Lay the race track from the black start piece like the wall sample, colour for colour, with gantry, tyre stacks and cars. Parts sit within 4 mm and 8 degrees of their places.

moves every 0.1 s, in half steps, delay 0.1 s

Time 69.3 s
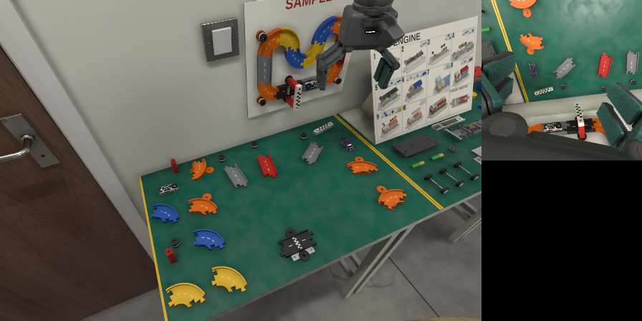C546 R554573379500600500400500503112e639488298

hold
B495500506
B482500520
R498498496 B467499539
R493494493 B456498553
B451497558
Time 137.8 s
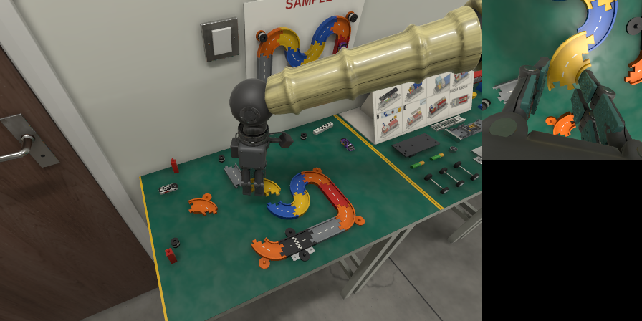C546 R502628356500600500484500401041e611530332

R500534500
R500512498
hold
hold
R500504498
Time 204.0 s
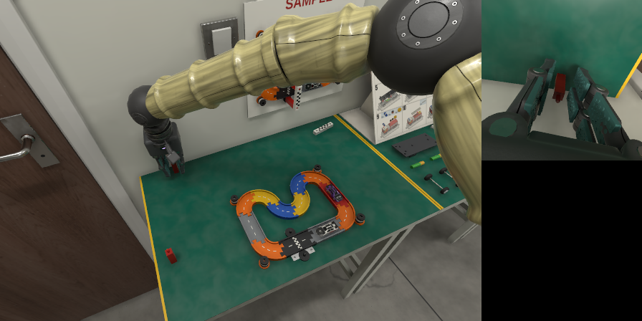C546 R444632378495598518403500475029e547528322

hold
hold
R500496500
R504472498e512490499
R515448491e528472494
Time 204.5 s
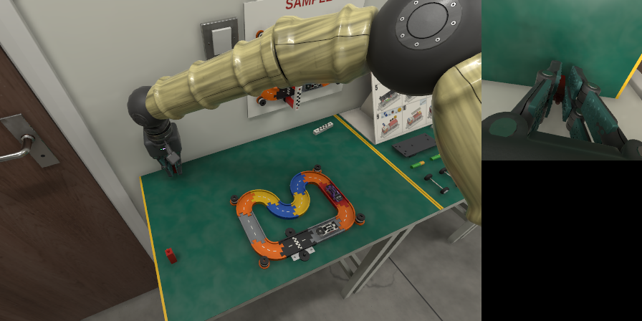C546 R444630377495598517403500475013e548527322

R548442470500498500500e555446486
R582452447500496500500e581428480
R603472436498494500500e594426476
R611488431498494498500e596434476
R613498429498494498500e596442474
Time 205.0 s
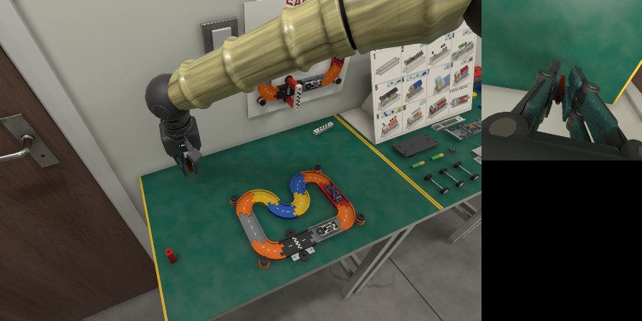C546 R465620364494598518404499472013e569510316

R613500427498494498500e596448472
R615500427498494498500e596452470
R615500427498494498500e596456466
R615500427498494498500e595460462
R613500427498494498500e595466460
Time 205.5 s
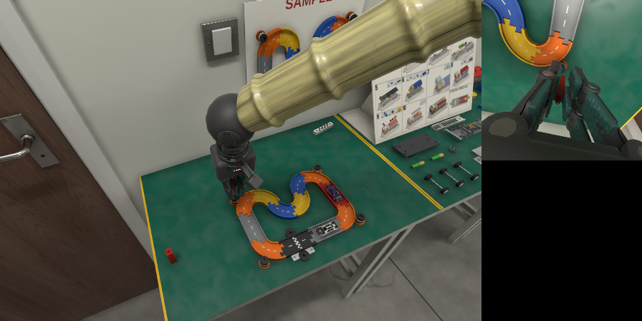C546 R495620344493598517406500466013e594497307

R611500429498494498500e597470458
R607502431498494498500e593476459
R595510438e578482466
R578522450498498498500e554490476
R550538468498498498500e519498492
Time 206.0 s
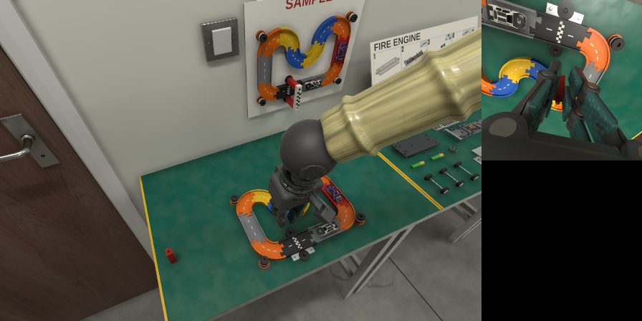C546 R521622327493598517408499462013e616491296

R523544486500498498500e490504505
R506530496e487504509
Re494502502
hold
hold
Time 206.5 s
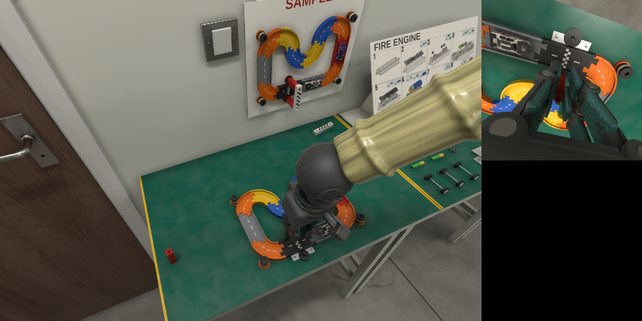C546 R524628325493598517408500461013e614491297

R500502500500500502500
R500506500
R500510500498500502500
R500510500
hold
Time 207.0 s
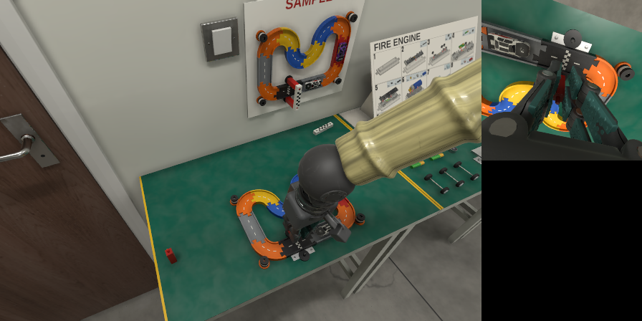C546 R524630325492598516408499461013e615492298

hold
hold
hold
R498504500500502500500
R498506500
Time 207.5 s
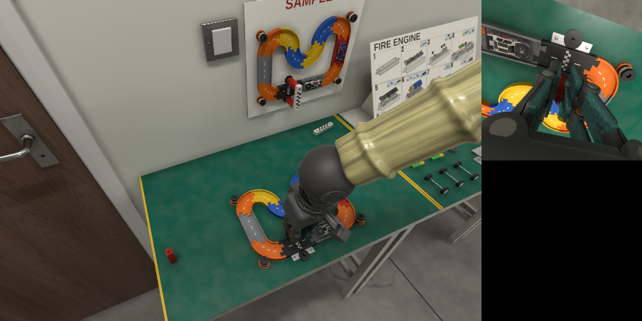C546 R524631325492598516408499462013e614492298

hold
R500500500500500500511
hold
hold
hold
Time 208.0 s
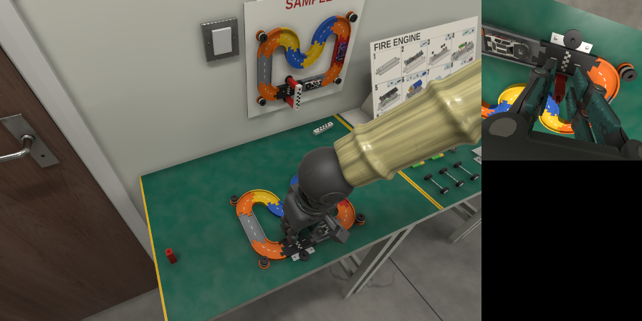C546 R524631325492598516407499462024e613492298

R500494498
R500466500
R494438500
R472438496498498498500e515494491
R443460490496498498504e477500510
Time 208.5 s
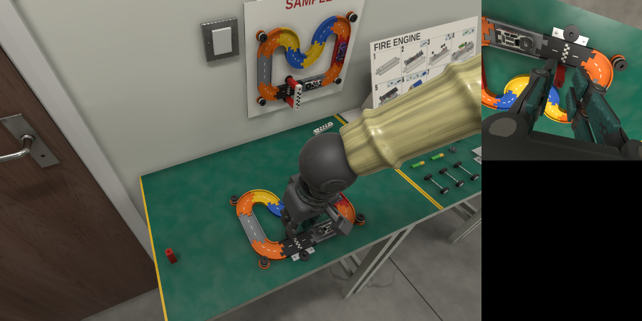C546 R522621325492598516408499461024e618490295

R409484491494498496500e430506524
R386496485494496494500e398512532
R374502482492494495500e390518535
R372502484492494497500e390524535
R372502484492494497500e390530533
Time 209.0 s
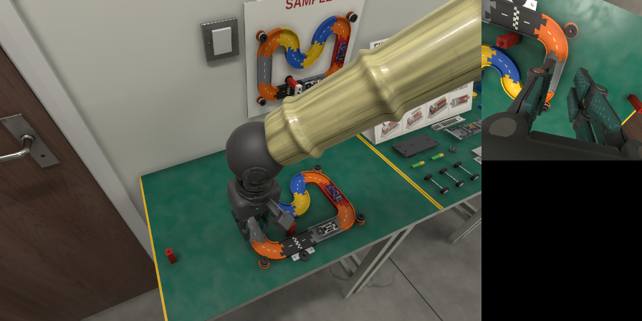C546 R492619322496600509409500458028e593494303

R372500482492494497500e392534529
R374502482492496497500e393538523
R378502484492496497500e399538516
R395502486494496498500e411534511
R411502489496496500500e426530506
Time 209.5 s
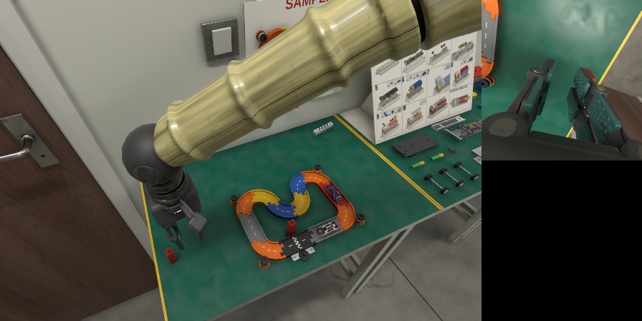C546 R460619317500600501411501454028e565503308

R443514492498498500500e448524504
R472524496e468518505
R492518501
R498506500
hold
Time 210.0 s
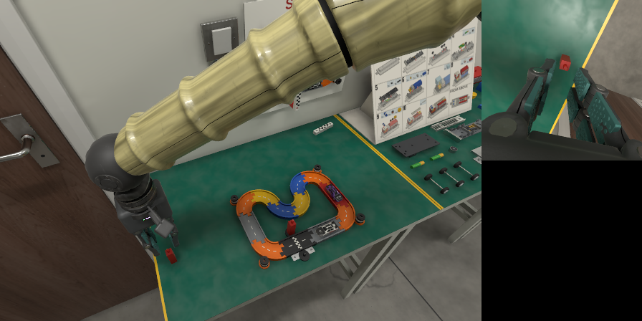C546 R452622317500600500412500453028e557507309

hold
R500520500
R500538500
R500542500
R502532500e493514509
R502520498
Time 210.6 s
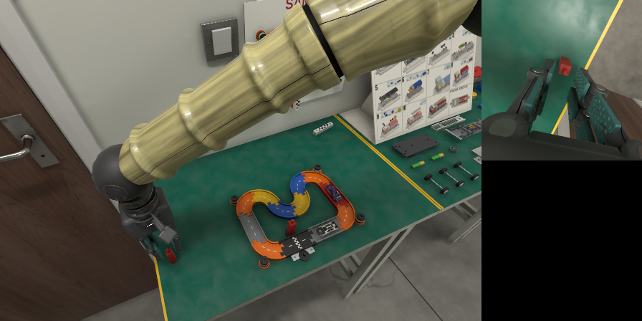C546 R452629317500600500412500453028e554510311

R500510500500500500481
hold
hold
hold
R502494500
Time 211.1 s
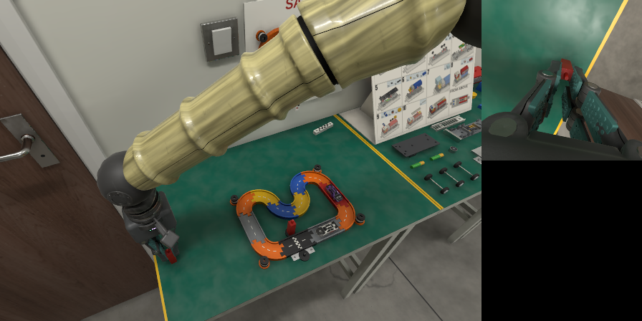C546 R452631317500600500412500453013e553511311

R506474500
R516452499
R550446502500502500500e560466493
R585454503500504500500e590462497
R611474505e602464498
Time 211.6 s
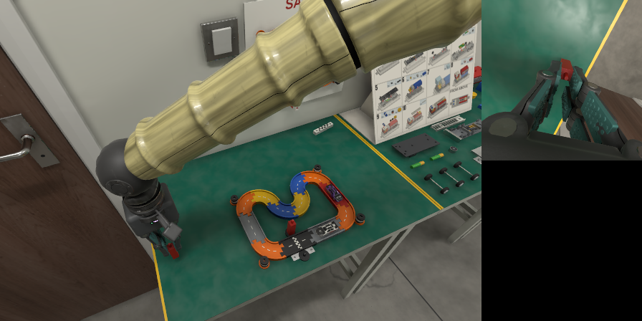C546 R459622317500600501411500454013e566504309

R621490504500504500500e606470496
R625498504500504498500e608474493
R627500504498504498500e606480492
R627500506498504498500e609482487
R625500504500504498500e609486485
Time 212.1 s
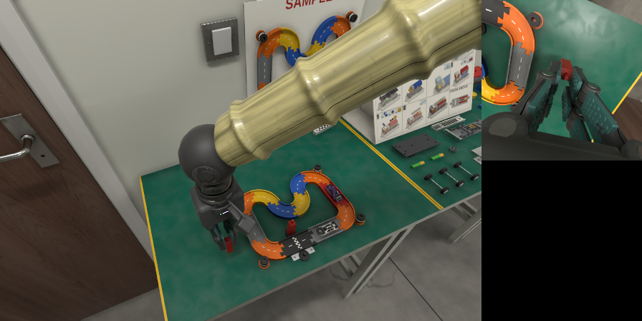C546 R492620318499600500410499457013e595497307

R623500504500504498500e611490481
R619502505500504498500e607496479
R603510504500504498500e589502483
R581522504e563506489
R548532502e528508500
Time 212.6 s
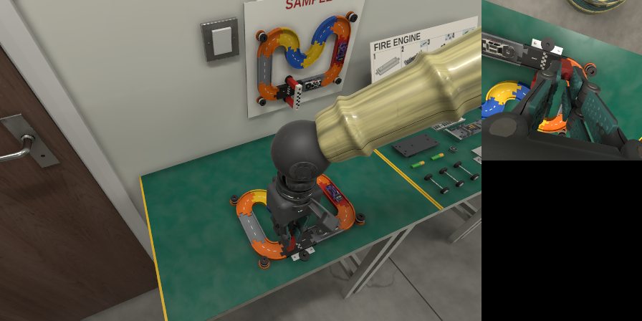C546 R522622318499600500408499460013e621496302

R524538500500502498500e501508508
R508526499
hold
hold
R498504502
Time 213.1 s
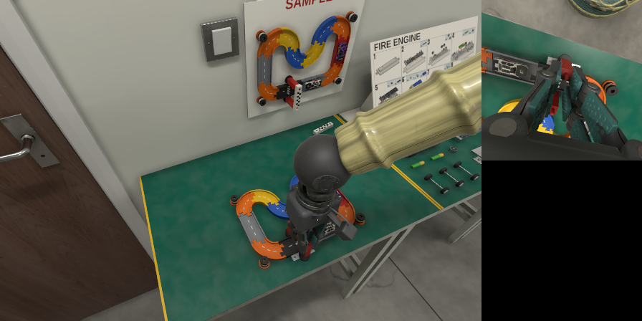C546 R527628318500600500408500461013e621497303

R498508502
R498510502
R500508500
R500506500
hold
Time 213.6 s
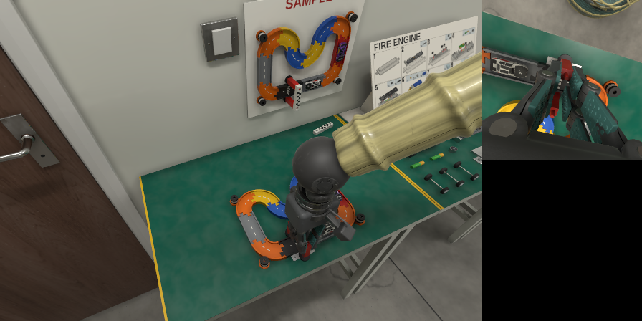C546 R527630319500600500408500461013e620498304

hold
hold
R500502500
R500504500
R500504500
R500502500498500500511
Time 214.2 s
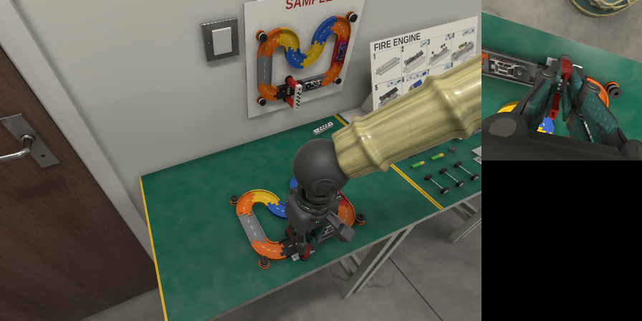C546 R527631319500600500408500461013e619498304

hold
hold
R498500498
R498494498
R500466500e517492487
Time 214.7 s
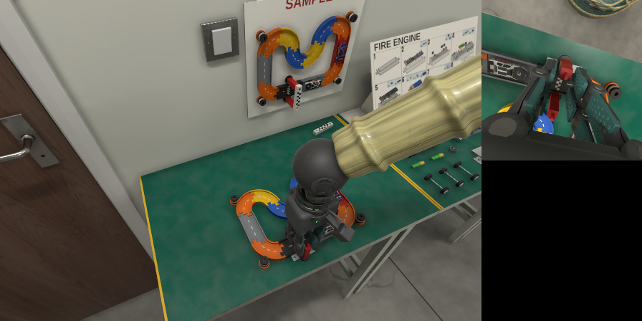C546 R527630319500600499408499461024e620498305

R500436504e534488477
R508440525502506500500e539494481
R516464555500514500500
R528486594500526502500
R536496622500538506500e531522512
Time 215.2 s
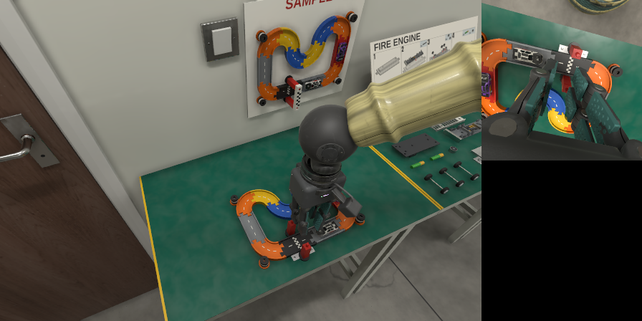C546 R530619330499600500404499471024e629498301

R539500631502546506500e527524516
R541502635502552506500e517522517
R541502637504556506500e505516514
R539500635506556506500e495512514
R539500635506558506500e487510517
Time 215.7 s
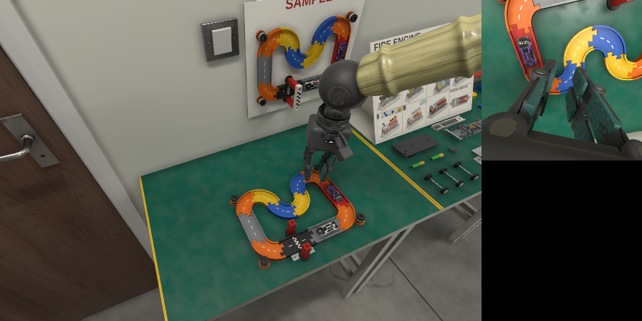C546 R541619366493600503402492518024e633504306

R539500635508558505500e479510520
R541500635508558503500e472510522
R541502635508558503500e466514527
R541502635508554503500e462518531
R538508629508550501500e459524535
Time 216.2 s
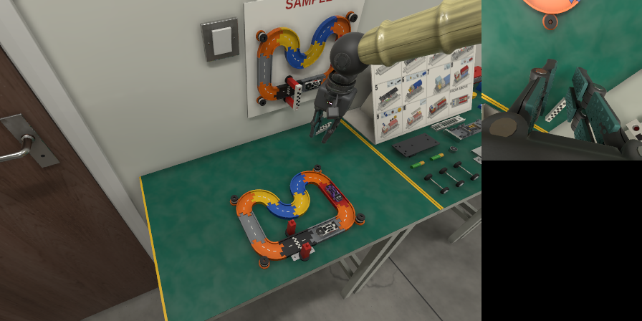C546 R553619402492599512425487565024e627509313

R535524610508542499500e461528537
R525542588508534499500e463532537
R514554555506522500500
R504552528506514500500
R499532508504506500500
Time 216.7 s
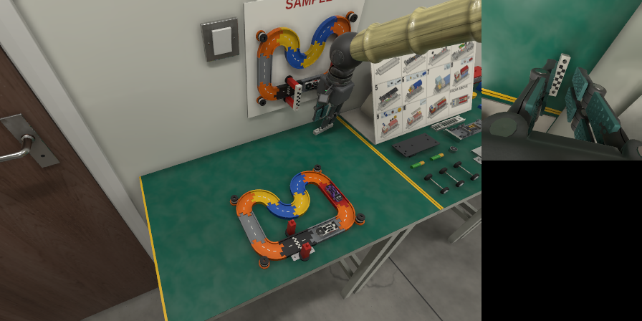C546 R559629422496598517445483582024e618517322

hold
hold
hold
R498500500
hold
R498500500
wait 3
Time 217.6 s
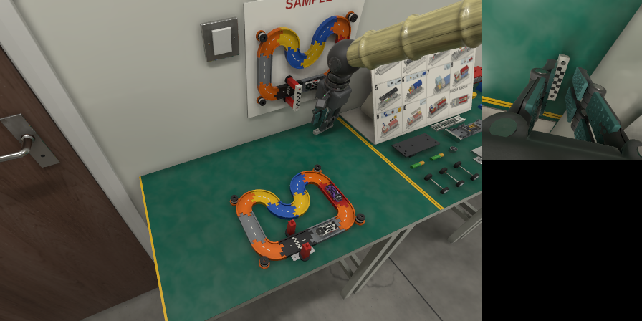C546 R559631422496598518445483582024e617517323

R500512500
R500524502
R500528502
R500522500
R500512498
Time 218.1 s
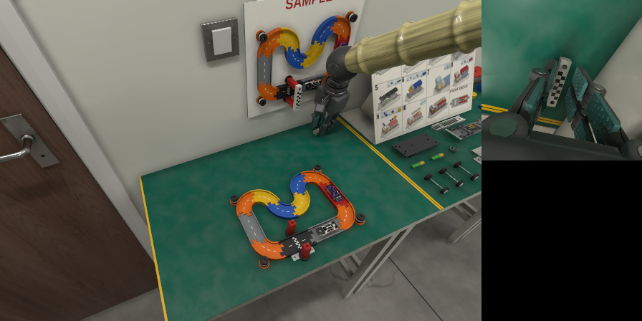C546 R559636423496598518445483582024e616519325

R500506498500500500485
hold
R498500500
hold
R498494500
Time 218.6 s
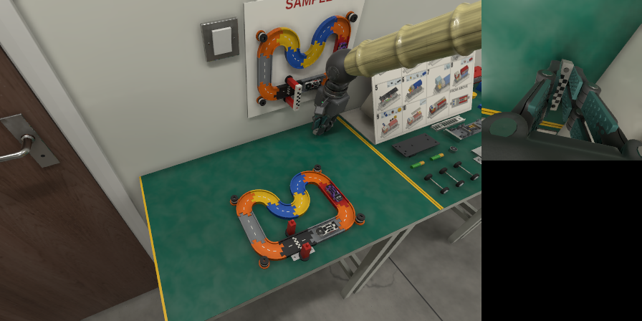C546 R559637423496598518445483582014e616519325

R500472496500496500500e515492491
R497444488500490500500e523482482
R489426459498480498500e529466466
R476426428496470498500
R468448400496462496500
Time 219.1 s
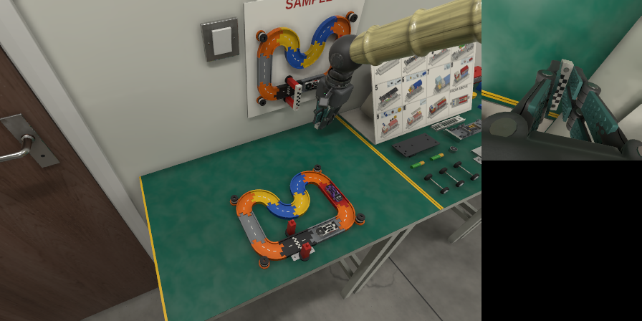C546 R556623414495598517434484574014e622512318

R463474383496456496500e533462457
R462492373496452494500e533472463
R462498373494450494500e530478470
R462500375494448494500e522482472
R460498375496446494500e520484474
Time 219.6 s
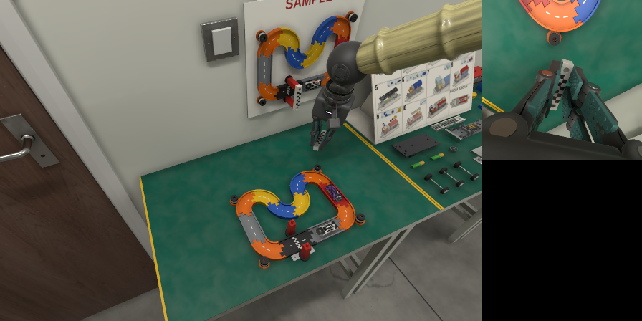C546 R546619382494599511408490539014e629504307

R460500371496446494500e516484477
R460498371498446494500e508484479
R460500373498448494500e503484482
R462500375497450492500e497484484
R462502373498454494500e489484485
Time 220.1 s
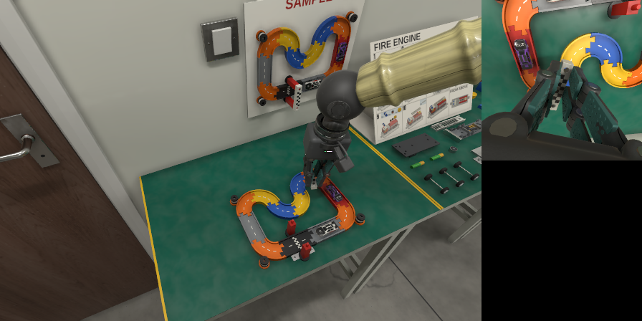C546 R535619348496600508400496491014e630498301

R462502379500458496500e483482483
R467500392500464496500e481482485
R470500406498472496500e479484490
R479506431498482498500e480490496
R487510457498490500500e484496499
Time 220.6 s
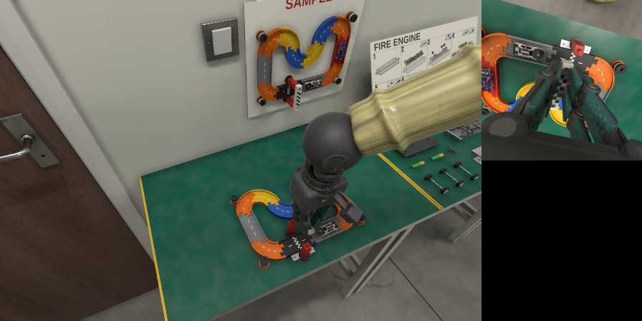C546 R527620322497600507407500463014e624493297

R492508479e492500503
R497504492500498500500e498502502
Re500502502
hold
hold
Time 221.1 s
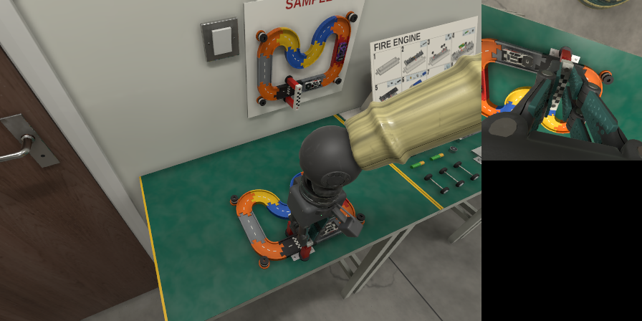C546 R526621319497600507408500461014e623493297

hold
R498488500
R496476498
R479472490
R454478480498500502500
R423488466498500504500e440490505
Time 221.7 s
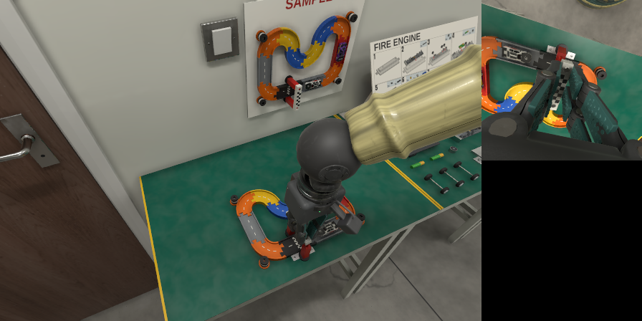C546 R522616317497600507408500461014e621491295

R400498454498500506500e417492511
R394510448496500506500e403494512
R396522450497500508500e401500512
R421542462497500508500
R448556474
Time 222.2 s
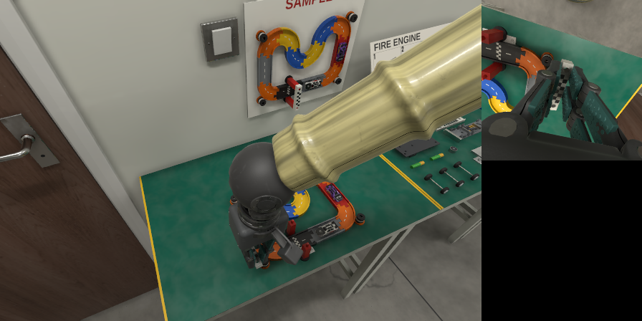C546 R496621305492600505408495461014e596490298

R473556486498500504500
R490548495e465514515
R500528500e487510511
R502510500500500502500e498502504
Re500498500
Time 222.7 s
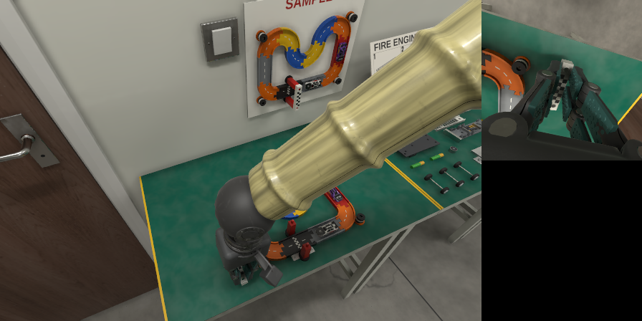C546 R492631304490599504408492461014e587493301

hold
hold
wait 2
R502498500
hold
R500500500
